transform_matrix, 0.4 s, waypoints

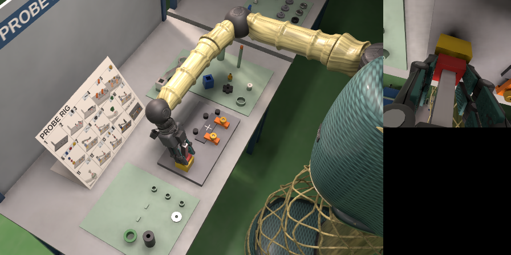R 623 87 86, -42 8 -90, -20 -98 0, 39. Base. Camera 401 727 1281, 16 -53 -83, -95 -31 1
matrix: 0.884 -0.196 -0.424 0.623 -0.177 -0.981 0.084 0.087 -0.432 0.000 -0.902 0.086; gripper: 0.039
base: 0.000 0.000 0.000

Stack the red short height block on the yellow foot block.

matrix: 0.886 -0.186 -0.424 0.622 -0.169 -0.982 0.079 0.086 -0.432 0.002 -0.902 0.083; gripper: 0.053
base: 0.000 0.000 0.001
